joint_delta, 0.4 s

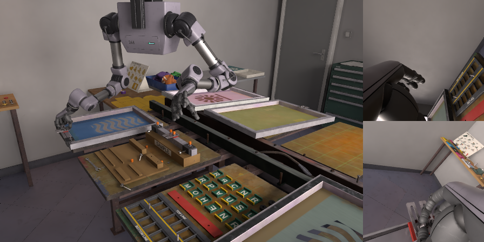R joints -17 4 100 -32 -78 86, 316 -394 38, 1 1 -100, 19 -98 -1, 0, tips 16 36 108, 22 55 110, 5 44 67, -11 40 59, -27 38 54. L joints -24 35 132 -11 -51 4, 427 414 282, 42 53 -74, -90 36 -26, 96, tips 15 12 123, 26 -105 124, 5 -106 125, -16 -106 122, -40 -102 103. Torso joints 707. Base. Camera 1361 842 668, -84 -40 -36, -43 90 0

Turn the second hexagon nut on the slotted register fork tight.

R582478429489330701500t501508496i500492495m500501497r500501497l500502497 L500502500501500501500 B500500500
